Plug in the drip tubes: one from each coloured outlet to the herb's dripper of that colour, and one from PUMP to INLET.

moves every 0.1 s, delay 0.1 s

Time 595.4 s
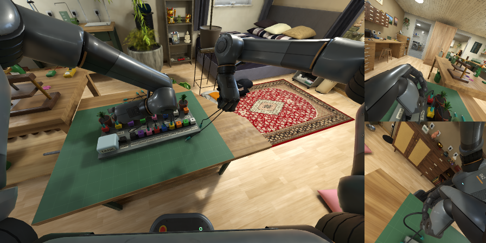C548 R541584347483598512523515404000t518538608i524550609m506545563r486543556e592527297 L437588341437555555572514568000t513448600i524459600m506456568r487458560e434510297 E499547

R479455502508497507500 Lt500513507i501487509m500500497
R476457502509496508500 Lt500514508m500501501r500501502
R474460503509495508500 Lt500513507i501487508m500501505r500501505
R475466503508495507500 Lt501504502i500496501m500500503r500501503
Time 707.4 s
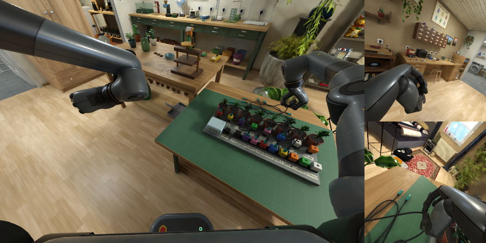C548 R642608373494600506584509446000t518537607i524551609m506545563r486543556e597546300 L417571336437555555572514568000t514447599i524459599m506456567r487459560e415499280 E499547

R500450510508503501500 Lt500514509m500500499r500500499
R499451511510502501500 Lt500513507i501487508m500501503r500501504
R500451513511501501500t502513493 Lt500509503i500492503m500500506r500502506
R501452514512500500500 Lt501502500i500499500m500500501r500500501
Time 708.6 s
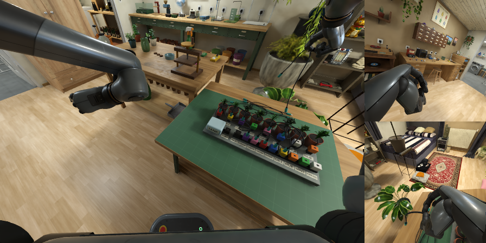C548 R642547398499578562587531461000t518537608i524551609m506545563r486543557e592525297 L417571336437555555572514568000t513458606i524449608m506457569r487459561e415499280 E499547

R500482519511497494500 Lt501501500i500499499m500500498r500499498
R500487514509498495500 Lt503488493i499511492m500500497r500499498
R501492510506498497500 Lt505480486i499518486m500500497r500499498
R501496505503499498500 Lt506479485i499518485m500500497r500499497
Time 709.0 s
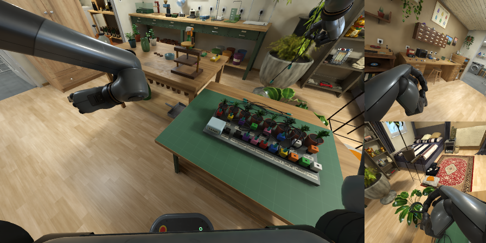C548 R643540405502570572590530469000t518537608i524551609m506545563r486543557e591524297 L417571336437555555572514568000t513453602i524453603m506456567r487458560e415499280 E499547

Lt504488492i499511492m500500497
Lt500514508i501486510m500499498
Lt500515509i501485510m500500503r500501503
Lm500500506r500502506
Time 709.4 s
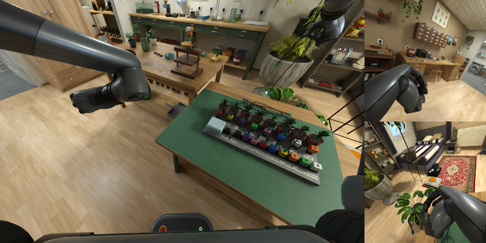C548 R643540406502569572591529469000t518537608i524551609m506545563r486543557e591524297 L417571336437555555572514568000t512454603i524453605m506456566r487458558e415499280 E499547

Lt501504502i500496501m500500502r500501503
Lt502492495i499507495r500500499
Lt505480487i499518487
Lt507476482i499521482m500500497r500499498
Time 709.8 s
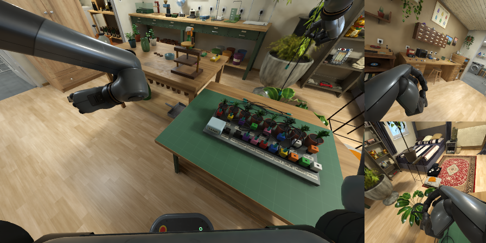C548 R643540406502569572591529469000t518537608i524551609m506545563r486543557e591524297 L417571336437555555572514568000t513455603i524452604m506456568r487459560e415499280 E499547

Lt505484489i499514489r500499497
Lt500513508i501487509m500500497
Lt500515509m500501501r500500501
Lm500501505r500501505
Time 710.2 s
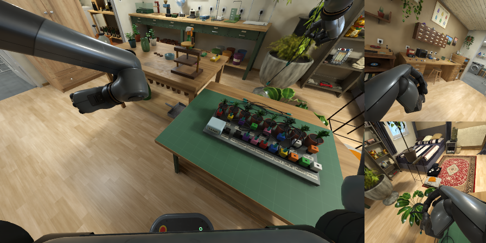C548 R643540406502569572591529469000t518537608i524551609m506545563r486543557e591524297 L417571336437555555572514568000t512453603i524453605m506456565r487458558e415499280 E499547

Lt501502501i500498501m500500502r500501502
Lt502497498m500499498r500499498
Lt504485491i499514491m500500498r500500498
Lt506478484i498519483m500500499r500500499
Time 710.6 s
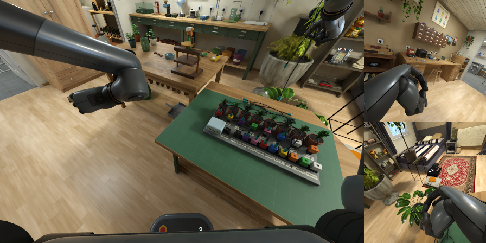C548 R643540406502569572591529469000t518537608i524551609m506545563r486543557e591524297 L417571336437555555572514568000t514456605i524451606m506455566r487458559e415499280 E499547

Lt505482488i499515487m500500497r500499498
Lt501508505i500492505r500499498
Lt500514508i501486510m500500501r500500501
Lt500513507m500501505r500502505
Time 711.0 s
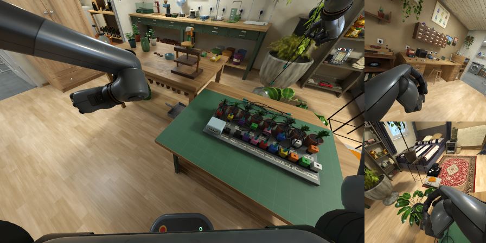C548 R642540406502569572591529469000t518537608i524551609m506545563r486543557e591524297 L417571336437555555572514568000t513452603i524454604m506455564r486457558e415499280 E499547

Lt501505502i500496502r500501504
Lt501502500i500499500m500499500r500500499
Lt503488493i499511492m500500499r500500499
Lt506479486i499518485r500500499
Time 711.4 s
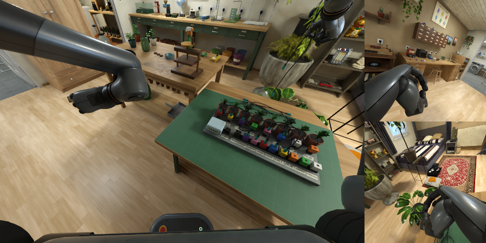C548 R642540406502569572591529469000t518537608i524551609m506545563r486543557e591524297 L417571336437555555572514568000t513457605i524450606m506455567r487458560e415499280 E499547

Lt506478483i499520482m500500498r500499498
Lt505486490i499512490m500500497r500499497
Lt500514508i501486510m500500498r500499499
Lt500515509i501484511m500501503r500501503
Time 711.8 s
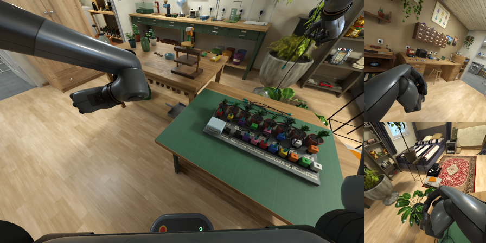C548 R642540406502569572591529469000t518537608i524551609m506545563r486543557e591524297 L417571336437555555572514568000t513448600i524458600m506455565r487458557e415499280 E499547

Lm500501506r500502506
Lt501503501i500498501m500500503r500501503
Lt502499499i500502499m500500497r500499498
Lt504486492i499513491m500500497r500499498
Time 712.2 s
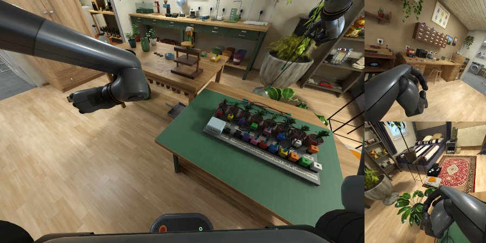C548 R643540406502569572591529469000t518537608i524551609m506545563r486543557e591524297 L417571336437555555572514568000t513458605i524449607m506456568r487459561e415499280 E499547

Lt506479485i499519484m500500498r500500498
Lt506480486m500500497r500499497
Lt504488492i499510492
Lt500514508i501486510m500500499r500500499
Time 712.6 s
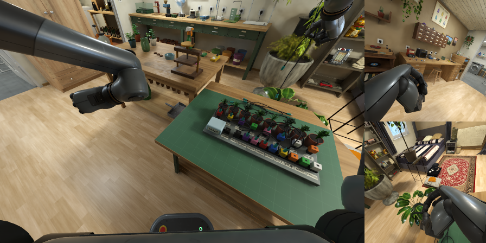C548 R642540406502569572591529469000t518537608i524551609m506545563r486543557e591524297 L417571336437555555572514568000t513447599i524460599m506456565r486457557e415499280 E499547

Li501485510m500500504r500501504
Lt500513507m500500507r500502506
Lt501505502i500496501m500500503r500501502
Lt501499500i500502499m500500499r500500499
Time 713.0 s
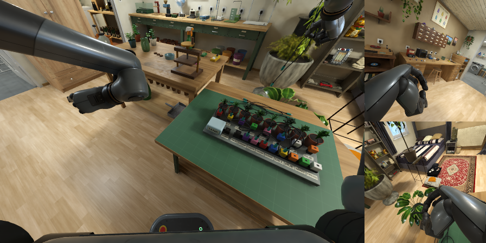C548 R643540406502569572591529469000t518537608i524551609m506545563r486543557e591524297 L417571336437555555572514568000t513460606i525446608m506456570r487459562e415499280 E499547

Lt504486493i499513492m500500499r500499499
Lt506478485i498520485m500500499r500499499
Lt507477482i499520482m500500497r500499498
Lt506485489i499513489
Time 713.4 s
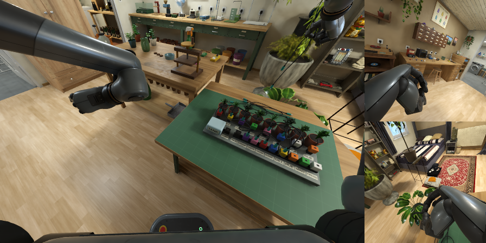C548 R642540406502569572591529469000t518537608i524551609m506545563r486543557e591524297 L417571336437555555572514568000t514447599i524460599m506456567r487458560e415499280 E499547

Lt501514508i501486510
Li501485510m500501503r500501503
Lt500513507i501487508m500501506r500502505
Lt501509504i501492504m500500506r500501505
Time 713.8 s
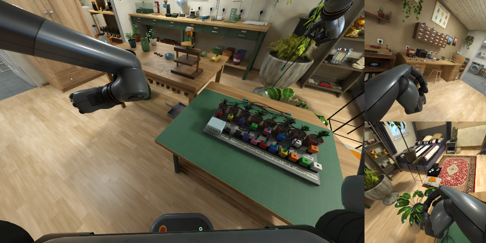C548 R642540406502569572591529469000t518537608i524551609m506545563r486543557e591524297 L417571336437555555572514568000t513456605i524450607m506457569r487459562e415499280 E499547

Lt501503502i500498501m500499499r500500499
Lt502492496i499507495m500500498
Lt505481488i499517487m500500497
Lt506476482i498521481m500500497r500499498
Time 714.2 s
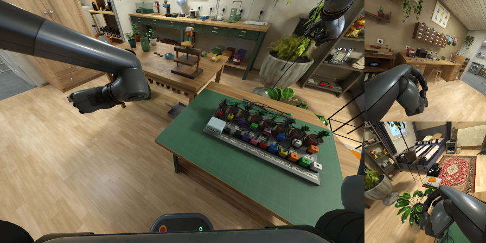C548 R642540406502569572591529469000t518537608i524551609m506545563r486543557e591524297 L417571336437555555572514568000t514455604i524451605m506456569r487459561e415499280 E499547

Lt505483489i499515488m500500497r500499497
Lt501512507i501489508m500500497
Lm500500499r500500499
Lt500513507m500500504r500501504
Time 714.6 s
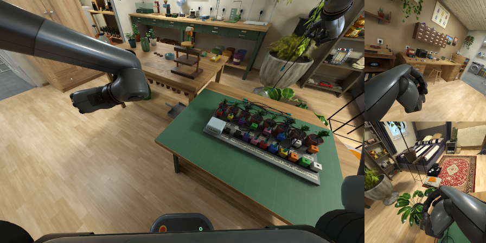C548 R642540406502569572591529469000t518537608i524551609m506545563r486543557e591524297 L417571336437555555572514568000t513452603i524454605m506456565r487458558e415499280 E499547

Lt501508504i501493504m500500506r500501505
Lt501503501i500498500m500500501r500500501
Lt502491495i499508494m500500499r500500499
Lt505480487i499517486
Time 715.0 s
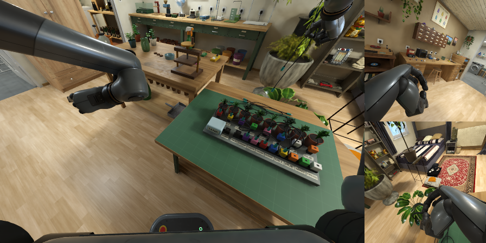C548 R643540406502569572591529469000t518537608i524551609m506545563r486543557e591524297 L417571336437555555572514568000t514458606i524449607m506456568r487459561e415499280 E499547

Lt506476483i498521483m500500497r500499498
Lt505484489i499514489r500499497
Lt501512508i501488509m500500497
Lt500514508m500501501r500500501
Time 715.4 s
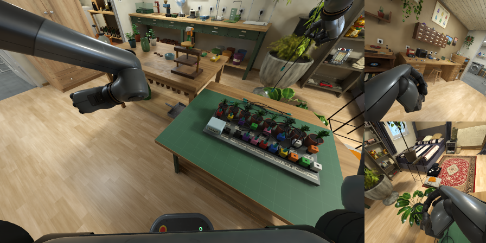C548 R642540406502569572591529469000t518537608i524551609m506545563r486543557e591524297 L417571336437555555572514568000t513448600i524458601m506456566r487458558e415499280 E499547

Lt500513507m500501505r500501504
Lm500500507r500501506
Lt501502501i500498500m500500503r500501502
R499499500500500501500 Lt502491495i499509494
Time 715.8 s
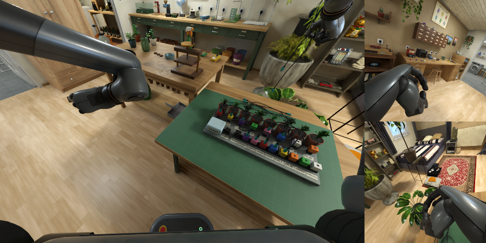C548 R642540406502569572591529469000t518537608i524551609m506545563r486543557e591524297 L417571336437555555572514568000t513460607i525446609m506456571r487459563e415499280 E499547

R495497499500500502500 Lt505480487i498518486m500500498r500500498
R491496497499500502500 Lt507475481i499522480m500500497r500500497
R486493495498499503500 Lt506483488i499515487m500500497
R481491494498499505500 Lt501512507i501488509m500500497r500499497
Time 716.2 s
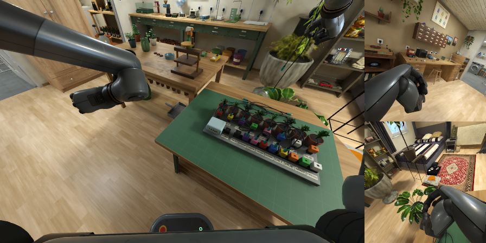C548 R639539405500570571590532469000t518537608i524551609m506545563r486543557e591522296 L417571336437555555572514568000t513448599i523461598m506456568r487459560e415499280 E499547

R477490494498499507500 Lt500514508i501485511m500501500r500499501
R472488492497499508500 Lm500501503r500500504
R467486491496498508500 Li501491504m500500505r500501505
R463484489497497509500 Lt501500500i500500499m500499500r500500501
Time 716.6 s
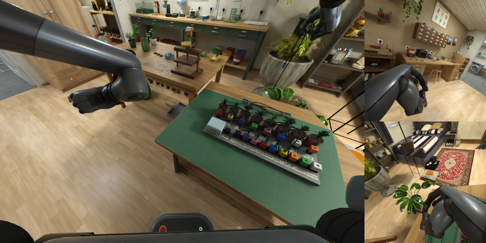C548 R626534402490572568586540469000t518537608i524551609m506545563r486543557e591518294 L417571336437555555572514568000t513460607i525446609m506457570r487459563e415499280 E499547

R458482488497496510500e498485490 Lt503486491i499514490
R455481487498496510500 Lt506476483i498522482m500500497r500500497
R453481487499496509500 Lt507477483i499520482m500500497r500500497
R453482486500495509500 Lt503498500i500501500m500500497
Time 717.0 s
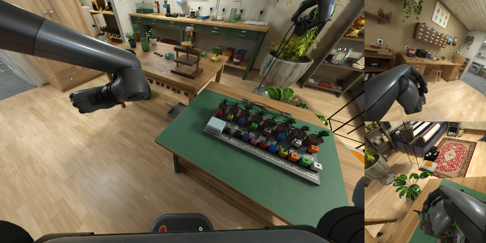C548 R607526397476571566581552473000t518537608i524551609m506545563r486543557e591511289 L417571336437555555572514568000t513447599i523461598m506455568r487459560e416499280 E499547

R454483486501495508500 Lt500513509i501486511m500500499r500499499
R454485487501495508500 Lt500514508i501486510m500501503r500500502
R452487486501495508500 Lm500501506r500501505
R452489487502496507500 Lt501507503i501494503m500501506r500501505
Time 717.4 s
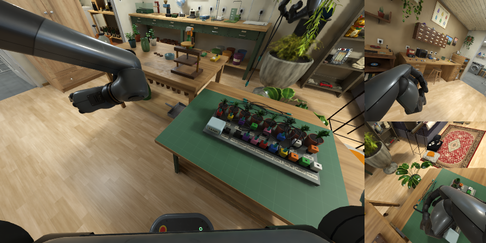C548 R586519391463566565576562480000t518537608i524551609m506545563r486543557e593508284 L417571336437555555572514568000t513459606i524448608m506456570r487459562e415499280 E499547

R451492487502496506500 Lt502498499i500502498m500500498r500500498
R452495486501496506500e499493494 Lt504485491i499514490m500500497r500500497
R453499486500497505500 Lt507476483i499521482m500500497r500500497
R451502487499497505500 Lm500500497r500500497
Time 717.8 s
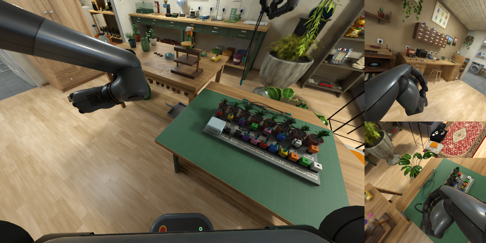C548 R564516385455561565571568485000t518537608i524551609m506545563r486543557e593505281 L417570336437555555572514568000t513453603i524454604m506457569r487459561e415499280 E499547

R452506487498497504500 Lt505487492i499511491m500500497
R452510487497497503500 Lt501513508i501487510m500499498r500499498
R452513487497498502500 Lt500513508m500500502r500500503
R454516487497499502500 Lt500512506i501488507m500500505r500500505
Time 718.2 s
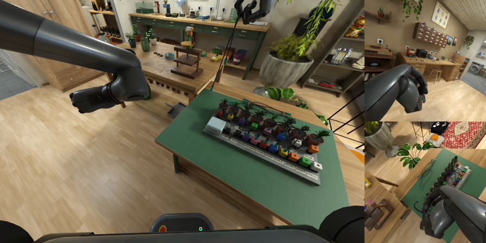C548 R542521380450561561568571485000t518537608i524551609m506545563r486543557e590504283 L417570336437555555572514568000t513452603i524454605m506456567r487459559e415499280 E499547

R454519487497499502500e488496505 Lm500501506r500501506
R454521488497499502500 Lt501503501i500498500r500500503
R455521488498499502500 Lt502492496i499508495m500500501
R455522488498499502500 Lt505481488i499518487m500499498r500500498
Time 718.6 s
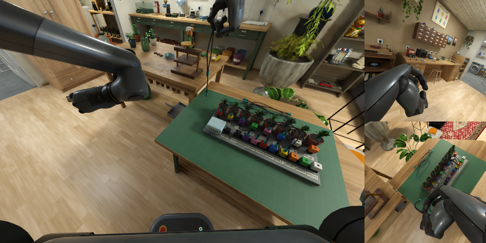C548 R522529375447562558566573483000t518537608i524551609m506545563r486543557e584503286 L417570336437555555572514568000t514458606i524449607m506457572r487459564e416499280 E499547

R455523487498499502500 Lt507476482i499521481m500500497r500500497
R456524487499499503500 Lt506483489i499515488m500500497
R459525485499499503500 Lt501511507i501489508m500500497r500500497
R463525483499499504500e488500506 Lt500513508i501486510m500500498r500499499
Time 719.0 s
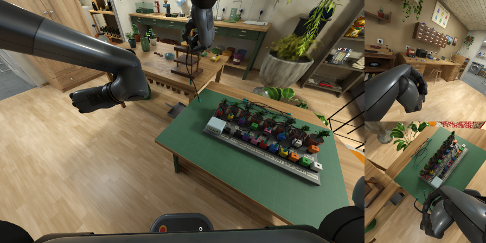C548 R502540369444561556564575482000t518537608i524551609m506545563r486543557e578504291 L417570336437555555572514568000t513449601i524458601m506456569r487459561e416499280 E499547

R470524482499499504500 Lm500500502r500500502
R478524480498499503500 Lm500500505r500500504
R487524478495500502500 Lt501503501i500498501m500500502r500500501
R495523477491503500500 Lt502492495i499508495
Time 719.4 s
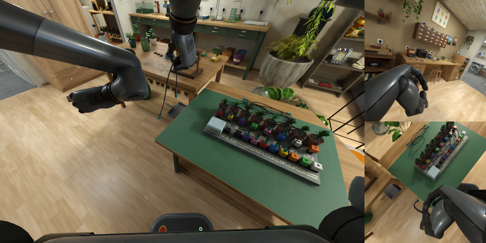C548 R492551360441561554561577480000t518537608i524551609m506545563r486543557e576504292 L417570336437555555572514568000t514460607i525447608m506456571r487459563e416499280 E499547

R503523476488506497500 Lt505481487i499517487m500500498r500500498
R510523475487509495500 Lt507476482i499521481m500500497r500500497
R518524473486511494500 Lt505483489i499515488m500500497
R525524473486511493500 Lt501511507i501489508m500500497r500499497
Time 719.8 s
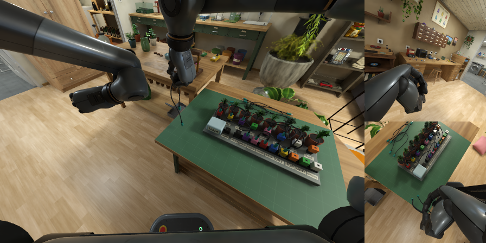C548 R496562349452573548561568458000t518537608i524551609m506545563r486543557e577505293 L417570336437555555572514568000t514448599i524460599m506455568r487459560e416499280 E499547

R531525473487511492500e511501496 Lt500513508m500501499r500499500
R534525474487510491500e511501496 Lt500512507i501488508m500501503r500500503
R534527476487510490500 Lt501509504i501492504m500501505r500501505
R532529477488509490500 Lt501503500i500498500m500500502r500501502
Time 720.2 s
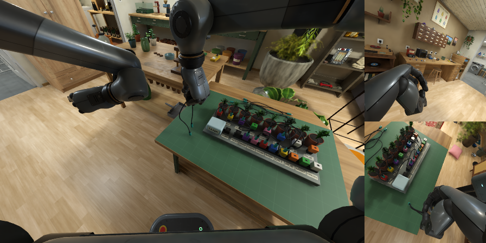C548 R510574337469587539560550437000t518537608i524551609m506545563r486543557e582507292 L417571336437555555572514568000t513460607i524447609m506457570r487459562e415499280 E499547

R531532478488507490500 Lt502492496i499508495
R529533480488505489500 Lt505481488i499517487m500499498r500500498
R527536481488503489500 Lt507476482i499521481m500500497r500500497
R525538482488502490500e499511509 Lt505483489i499515488m500500497
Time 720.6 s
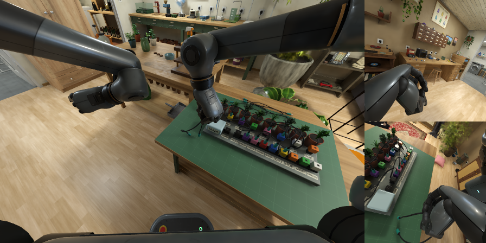C548 R524589327486596524560528425000t518537608i524551609m506545563r486543557e584511293 L417571336437555555572514568000t513449600i524457601m506456568r487459561e415499280 E499547

R523541484489501491500e497513510 Lt501511507i501489508m500500497r500499497
R520543486490500493500e497516512 Lt500513508m500500499r500499500
R518545487491500494500 Lt500512507m500501503r500500503
R516544489492500495500 Lm500501506r500501505
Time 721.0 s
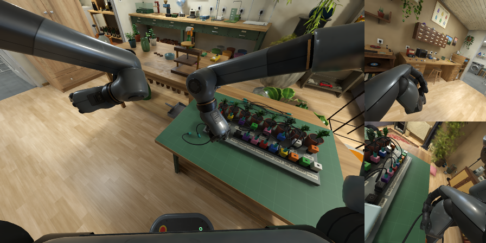C548 R533608320497600509561509422000t518537608i524551609m506545563r486543557e583518299 L417571336437555555572514568000t512456605i524450607m506456567r487458560e415499280 E499547

R513543490494500497500 Lt501503501i500498501m500500503r500501502
R511539492496500499500 Lt502492495i499507495
R508534494498500500500 Lt505481488i499517487m500499498r500500499
R506529496498500500500 Lt507476482i499521480m500500497r500499498
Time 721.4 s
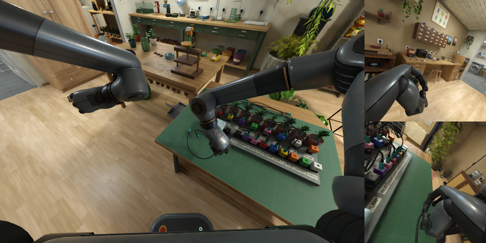C548 R539626316500600502562502421000t518537607i524551609m506545563r486543557e583527303 L417571336437555555572514568000t513455604i524451606m506456570r487459562e415499280 E499547

R505525496e495512506 Lt505484489i499515488m500500497r500500497
R503520498 Lt501512507i501489508m500500497r500500497
R502514499 Lt500514508i501486510m500501500r500499500
R501508499500500501500 Li501488508m500501503r500500503
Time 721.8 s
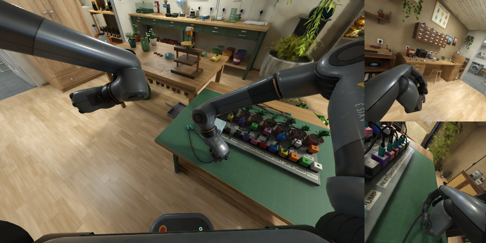C548 R540635315500600501562501421000t518537607i524551609m506545563r486543557e581532305 L417570336437555555572514568000t513452603i524454605m506456567r487459559e416499280 E499547

R501504499 Lt501508504i501492504m500500505r500501505
Lt501501500i500499500m500500501r500500501
Lt503487492i499512491
Lt506477484i499521483m500500497r500499498
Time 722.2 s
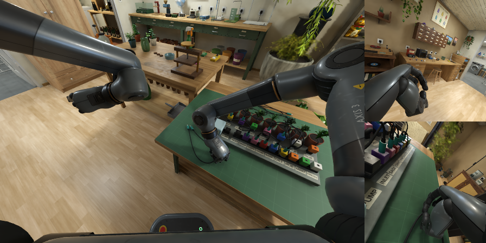C548 R540636315499600501562501421000t518537607i524551609m506545563r486543557e582532305 L417570336437555555572514568000t514459606i524448608m506456570r487459562e415499280 E499547

Lt506477483i498520482m500500497r500500497
Lt505486491i499513490m500500497r500500497
Lt501514508i501486510m500500498r500499498
Lt500514509m500501502r500500502
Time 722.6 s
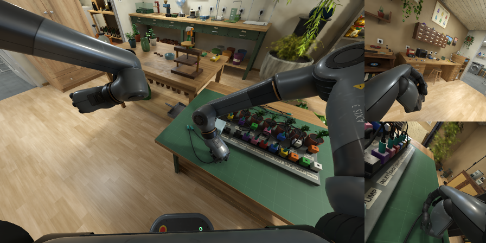C548 R540636315499600501562501421000t518537607i524551609m506545563r486543557e582532305 L417570336437555555572514568000t513449600i524458601m506456566r487458559e415499280 E499547

Lt500513507i501487508m500501505r500501505
Lt501508504i501492504m500500506r500501505
Lt501502500i500498500m500499499r500500499
Lt502493497i499507496m500499498r500500498
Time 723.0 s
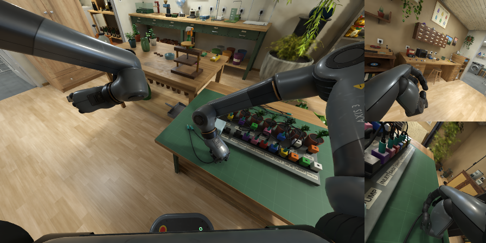C548 R540636315499600501562501421000t518537607i524551609m506545563r486543557e582532305 L417570336437555555572514568000t514460607i525447608m506456571r487459563e415499280 E499547

R500500499500497500500 Lt505482489i499517488r500500498
R502500499500491500500 Lt507475482i499522481m500500498r500499498
R503500498500488500500 Lt506481487i499517486m500500497r500500497
R503500498500488499500 Lt501511506i501490507m500500497r500499497
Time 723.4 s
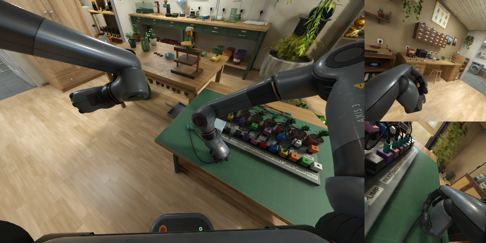C548 R541636315499600501570501428000t518537607i524551609m506545563r486543557e581531305 L417570336437555555572514568000t514447599i524460599m506455567r487458559e415499280 E499547

R502500499500489499500 Lt500514508i501486510m500501500r500500501
R502500499500490500500 Lt500513507m500501504r500501504
R502500499500491500500 Li501491504m500501506r500501506
R502499498500490500500 Lt501502500i500499499m500500499r500500499
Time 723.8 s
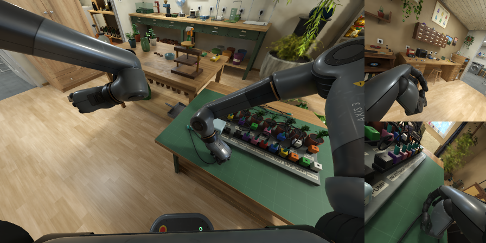C548 R542636314500600500580501440000t518537608i524551609m506545563r486543557e580530306 L417570336437555555572514568000t513460607i524447609m506457570r487459562e416499280 E499547

R502499498500490500500 Lt503488493i499511492m500499498r500499498
R503500499500490500500 Lt506478485i499520484m500500497
R503500499500490500500 Lt507476482i499521482m500500498r500499498
R502500499500490500500 Lt506484489i499514489m500500497r500499497
